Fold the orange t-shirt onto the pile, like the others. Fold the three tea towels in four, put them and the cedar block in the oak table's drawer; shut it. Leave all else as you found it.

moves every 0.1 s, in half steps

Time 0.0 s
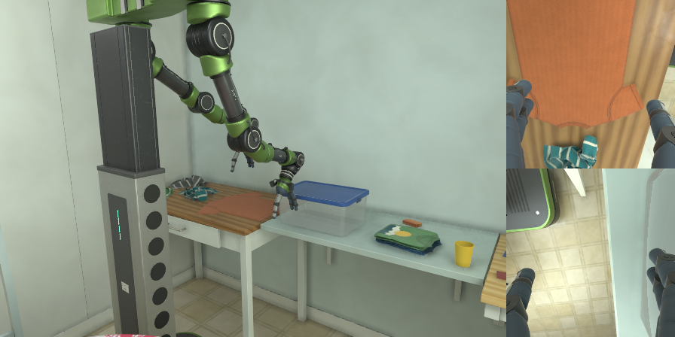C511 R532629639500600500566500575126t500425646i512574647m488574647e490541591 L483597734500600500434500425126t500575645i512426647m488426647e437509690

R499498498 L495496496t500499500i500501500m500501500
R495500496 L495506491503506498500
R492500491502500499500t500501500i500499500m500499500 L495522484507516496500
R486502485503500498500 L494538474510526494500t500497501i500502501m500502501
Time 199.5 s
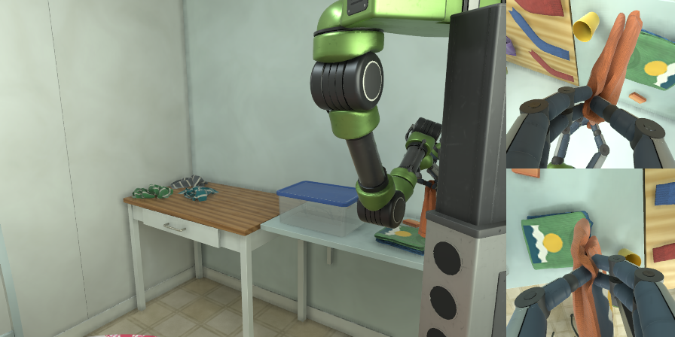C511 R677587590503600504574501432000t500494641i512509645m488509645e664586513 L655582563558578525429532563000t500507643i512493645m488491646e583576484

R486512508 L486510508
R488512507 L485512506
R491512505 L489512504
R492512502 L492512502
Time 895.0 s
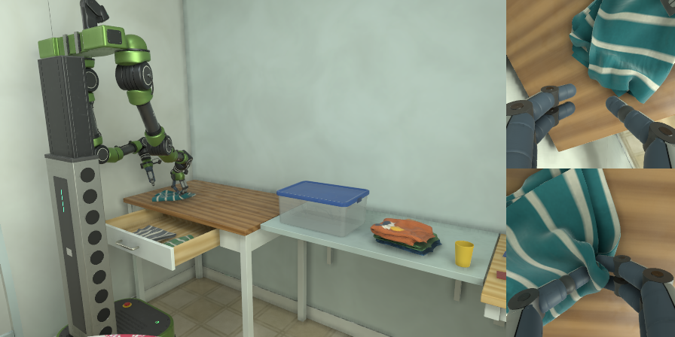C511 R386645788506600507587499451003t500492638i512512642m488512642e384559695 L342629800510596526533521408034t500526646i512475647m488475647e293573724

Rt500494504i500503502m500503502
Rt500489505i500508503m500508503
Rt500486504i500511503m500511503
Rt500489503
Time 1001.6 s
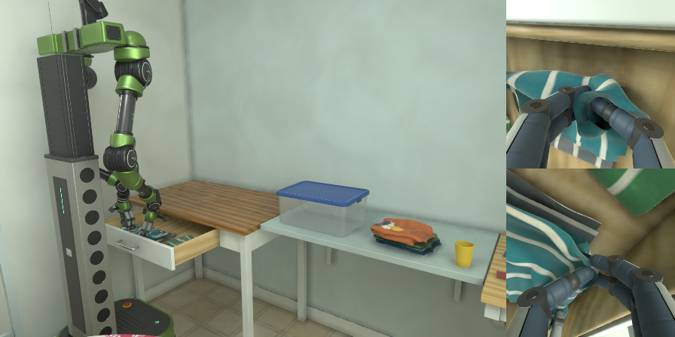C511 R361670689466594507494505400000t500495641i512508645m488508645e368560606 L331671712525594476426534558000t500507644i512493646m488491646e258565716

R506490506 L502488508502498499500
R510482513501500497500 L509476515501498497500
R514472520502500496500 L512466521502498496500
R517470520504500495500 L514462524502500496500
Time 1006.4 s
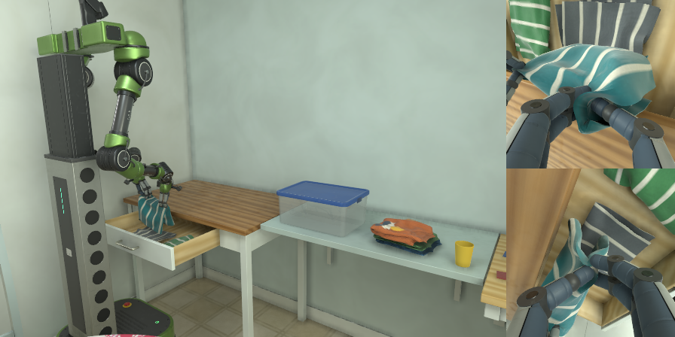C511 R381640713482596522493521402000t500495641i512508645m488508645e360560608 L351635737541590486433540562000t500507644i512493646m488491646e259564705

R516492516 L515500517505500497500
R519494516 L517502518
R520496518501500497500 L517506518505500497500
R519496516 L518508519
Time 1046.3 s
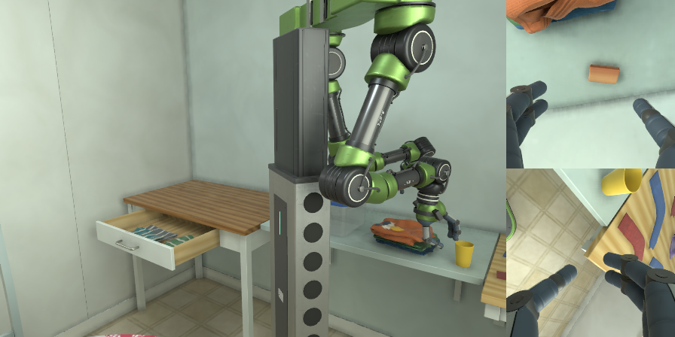C511 R647615518554584510582445515031t500475645i512523647m488524647e556558474 L676614645522597513447501585099t500559646i512442647m488442647e588567606

L518542543494500510500
L516544539495500508500
L515544537495500508500
L514546536495500508500
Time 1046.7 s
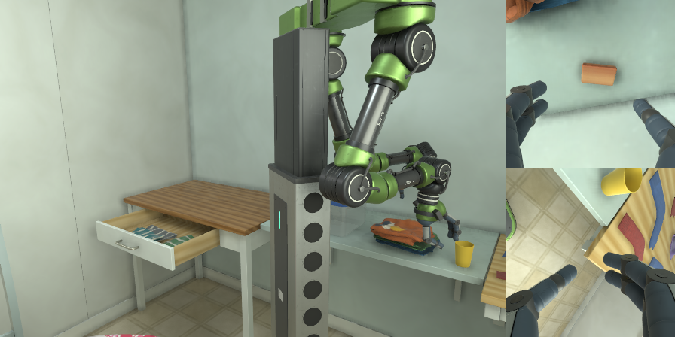C511 R647615518554584510582445515031t500475645i512523647m488524647e556558474 L679622652517598510447501585099t500559646i512442647m488442647e595565609

L514548531495500508500
L512550528495500508500
L510552524495500508500
L506554518495500508500
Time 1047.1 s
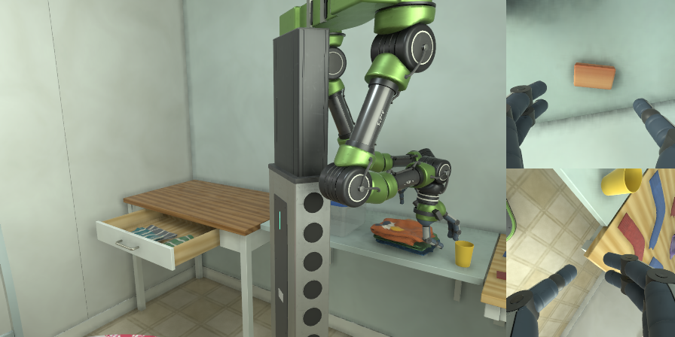C511 R647615518554584510582445515031t500475645i512523647m488524647e556558474 L681630656512599507447501585099t500559646i512442647m488442647e601563612

L504552511495500508500
L501536506
hold
hold
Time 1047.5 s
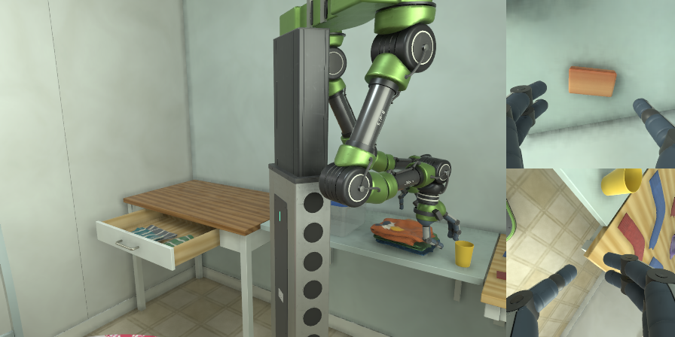C511 R647615518554584510582445515031t500475645i512523647m488524647e556558474 L682636657509599505447501585099t500559646i512442647m488442647e606561614

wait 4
L499498498
hold
hold
L500512500t500498500i500501500m500501500
L501528502499500503500t500492501i500505501m500505501
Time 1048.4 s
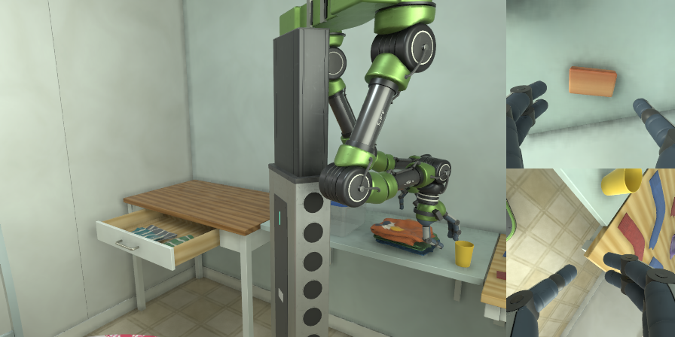C511 R647615518554584510582445515031t500475645i512523647m488524647e556558473 L682637657509599505447501585099t500559646i512442647m488443647e606561614

L502538503498502504500t500498500i500501500m500501500
L502538503498502504500t500492500i500506500m500506500
L502536503498502504500t500499499i500499499m500499499
L501532502t500492500i500505500m500505500
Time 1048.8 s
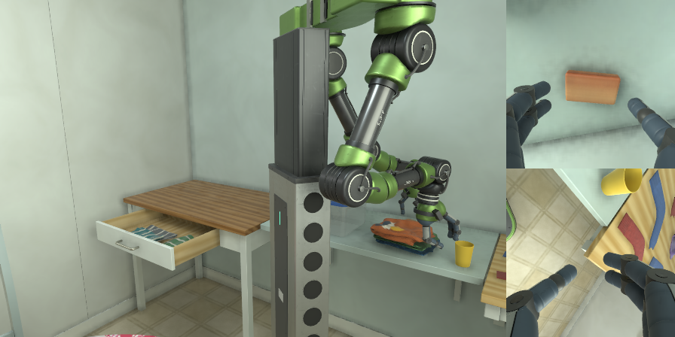C511 R647615518554584510582445515031t500475645i512523647m488524647e556558474 L682643658507600504447500585088t500552646i512447647m488447647e610558616

L501530502t500504499i500499499m500499499
L498526501t500504500
L498524501i500499500
L500522500t500501500m500500499
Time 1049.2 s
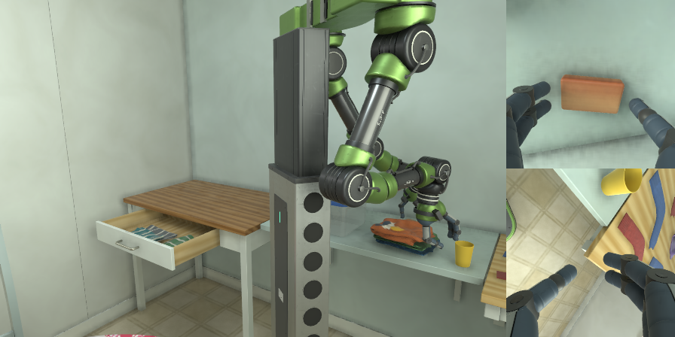C511 R647615518554584510582445515031t500475645i512523647m488524647e556558473 L682648658506600504448500585091t500554646i512446646m488446646e613556617

L500520500m500501500
L500516500
L500510500
hold
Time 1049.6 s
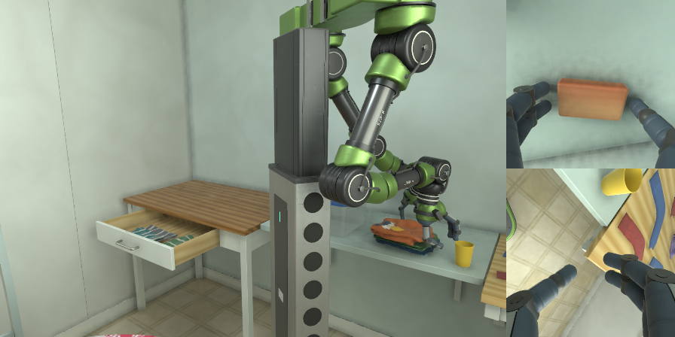C511 R647615518554584510582445515031t500475645i512523647m488524647e556558473 L683651658507600504448500585090t500554646i512447647m488447646e616555618

hold
Lt500496500i500503500m500504500
Li500504500
hold
Lt500495500i500504500m500504500
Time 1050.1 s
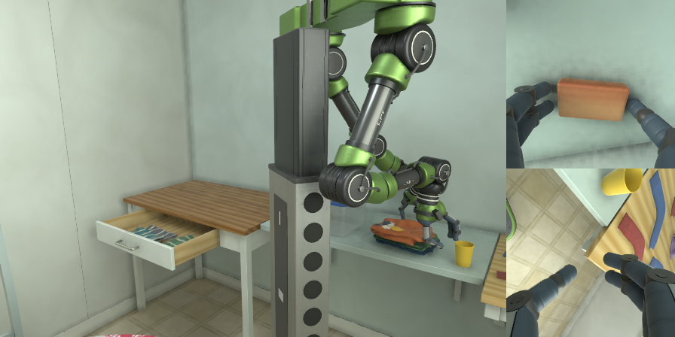C511 R647615518554584510582445515031t500475645i512523647m488524647e556558473 L683651658507600503448501585084t500551646i512448647m488450646e616554618

Lt500489500i500509500m500509500
Lt500482499i500514500m500514500
Lt500479497i500518499m500517499
Lt500489499i500510500m500512500
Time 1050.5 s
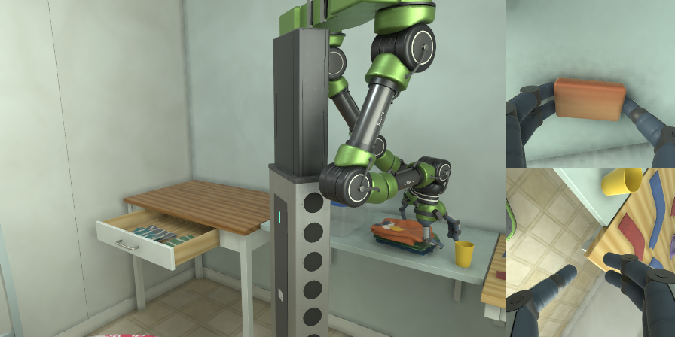C511 R647615518554584510582445515031t500475645i512523647m488524647e556558473 L683651658507600503448501585070t500542645i512455647m488455646e616554618

Lt500489499i500510500m500515499
Lt500482497i500516499m500520498
Lt500481497m500521498
Lt500480497i500517499
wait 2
L497492499
L497486499
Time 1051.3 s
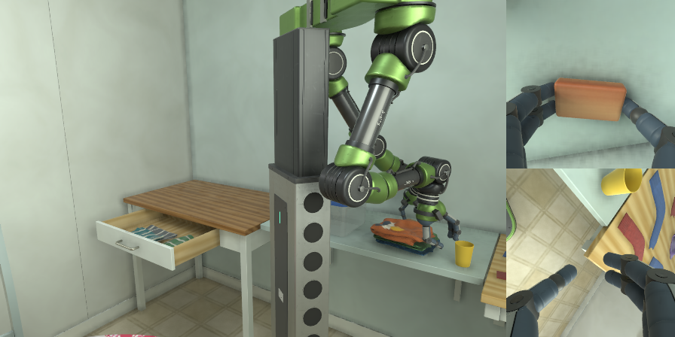C511 R647615518554584510582445515031t500475645i512523647m488524647e556558473 L683651658506600503448501585069t500542645i512455647m488456647e616555618

L498476501
L500470500500500500500
L500464500
L497462499
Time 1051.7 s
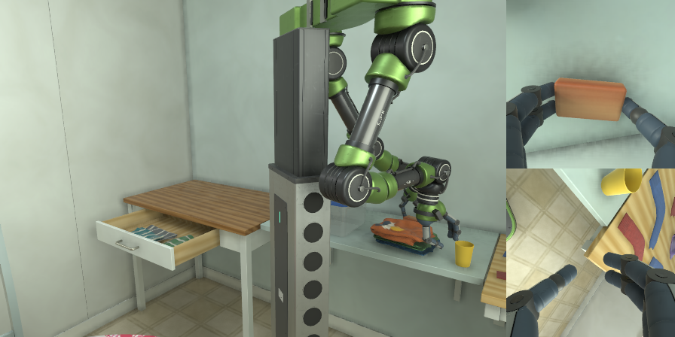C511 R647615518554584510582445515031t500475645i512523647m488524647e556558473 L683646658506600503448500585069t500542645i512455647m488456647e613556617

L496456498502496496500
L494448494504492491500
L491438489506490487500
L486432485506488487500
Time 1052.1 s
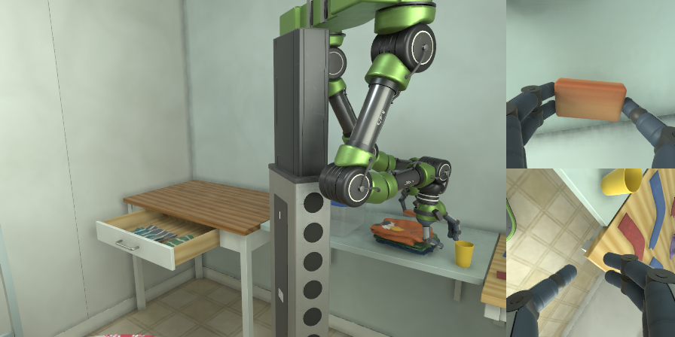C511 R647615518554584510582445515031t500475645i512523647m488524647e556558473 L682639658510599505445501583069t500542645i512455647m488456647e607560615

L483426480506488487500
L481424476506488487500
L480426475505488485500
L481430472505488485500
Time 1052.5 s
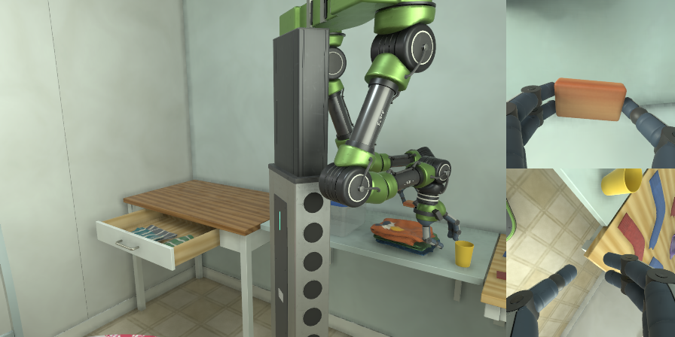C511 R647615518554584510582445515031t500475645i512523647m488524647e556558473 L680626654518598510439503579069t500542645i512455647m488456647e598564611

L479434468503484482500
L478440464501482478500
L474444457499478475500
L474446448498478473500
